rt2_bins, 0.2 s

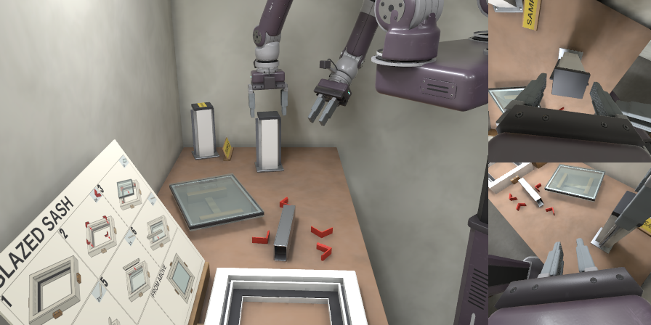R 398 100 169, -11 73 -68, 98 20 6, 28. L 515 192 183, -1 0 -100, -51 -86 1, 85. Base. Camera -539 1037 579, 75 -54 -38, -59 -81 -3

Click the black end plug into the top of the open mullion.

0 128 128 128 128 128 128 179 128 128 128 128 128 128 25 128 128 128
